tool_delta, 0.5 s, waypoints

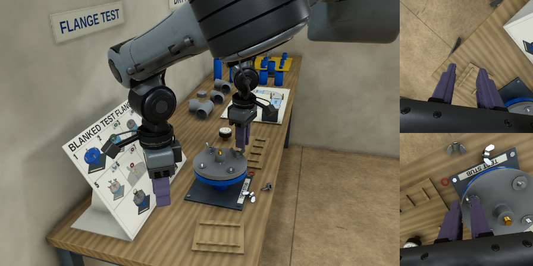R 118 488 884, 0 100 0, -53 0 -85, 18. L -92 422 550, 0 100 0, -27 0 96, 35. Base. Camera 636, -1 45 89, 100 3 0

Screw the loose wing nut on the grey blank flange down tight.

R491510512500500454501 L500500500 B500500500
